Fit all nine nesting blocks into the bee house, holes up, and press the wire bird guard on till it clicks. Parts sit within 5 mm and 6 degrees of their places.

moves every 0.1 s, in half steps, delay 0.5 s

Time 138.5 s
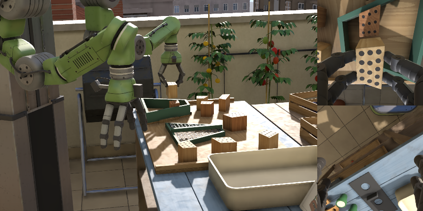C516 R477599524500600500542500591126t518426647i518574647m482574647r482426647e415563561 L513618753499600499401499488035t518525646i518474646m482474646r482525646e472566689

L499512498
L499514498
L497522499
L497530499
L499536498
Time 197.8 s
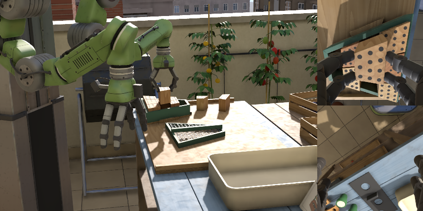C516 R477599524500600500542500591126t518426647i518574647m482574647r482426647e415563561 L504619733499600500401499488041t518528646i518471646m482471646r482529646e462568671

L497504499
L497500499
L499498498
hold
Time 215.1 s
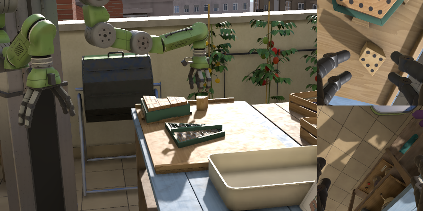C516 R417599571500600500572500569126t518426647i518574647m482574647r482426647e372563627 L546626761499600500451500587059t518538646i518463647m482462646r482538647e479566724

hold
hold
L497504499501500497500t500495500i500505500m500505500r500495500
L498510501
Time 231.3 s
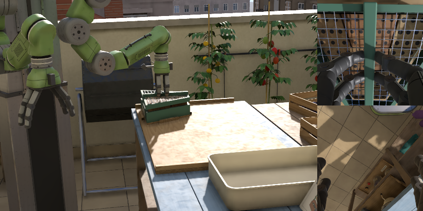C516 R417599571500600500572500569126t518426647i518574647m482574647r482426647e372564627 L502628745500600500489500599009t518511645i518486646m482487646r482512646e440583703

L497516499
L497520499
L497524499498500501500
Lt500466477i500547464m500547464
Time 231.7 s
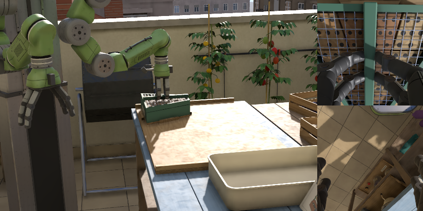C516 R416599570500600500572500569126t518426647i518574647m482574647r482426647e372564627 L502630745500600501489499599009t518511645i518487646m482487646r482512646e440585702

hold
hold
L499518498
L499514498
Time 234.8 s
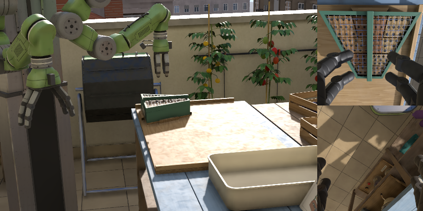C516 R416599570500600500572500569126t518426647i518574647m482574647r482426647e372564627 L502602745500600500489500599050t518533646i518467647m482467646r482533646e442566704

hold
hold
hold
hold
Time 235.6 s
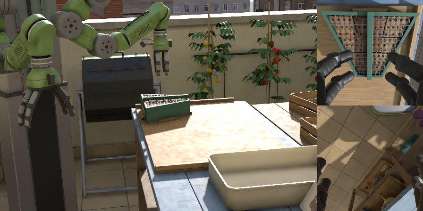C516 R416599570500600500572500569126t518426647i518574647m482574647r482426647e372564627 L502602745500600500489500599050t518533646i518467647m482467646r482533646e442566704

hold
hold
hold
hold
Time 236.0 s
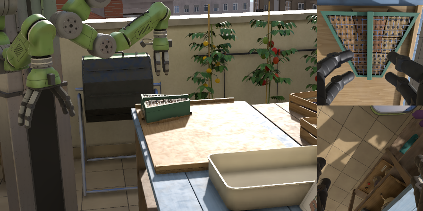C516 R416599570500600500572500569126t518426647i518574647m482574647r482426647e372564627 L502602745500600500489500599050t518533646i518467647m482467646r482533646e442566704

done
